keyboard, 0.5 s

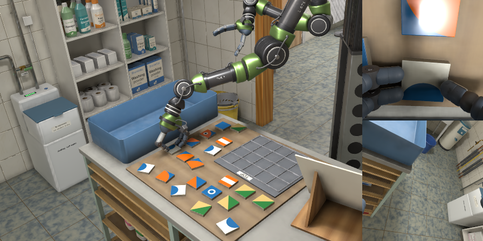R 159 587 1820, -80 50 -34, -60 -58 56, 126, tips 0 -75 146, 12 74 147, -12 74 147. L -110 799 1251, -2 100 -1, -79 -2 -62, 36, tips 0 26 130, 12 -26 131, -12 -26 131. Base. Camera 815, -5 48 88, 100 10 0

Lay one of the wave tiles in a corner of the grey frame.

R> a1 L> r21 s4 q4 x15 thumb 0 -2 -3 index 0 5 -2 middle 0 5 -1
